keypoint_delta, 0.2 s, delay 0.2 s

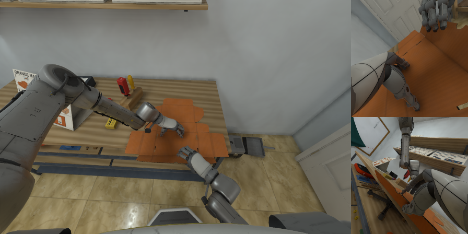R 35 640 275, -49 69 53, -47 -72 51, 40, tips 14 20 135, 25 77 136, 6 77 135, -11 77 131. L -23 686 435, 3 100 1, -100 3 -3, 104, tips 9 11 133, 25 -112 135, 6 -112 135, -11 -113 131. Base. Head -3 50. Camera 1504, 0 76 64, 100 0 0

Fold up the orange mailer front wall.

R504481556496494504504507495t502509499m500500500 L501512500495499497495503497t500497501i500500500m500496501 E499500
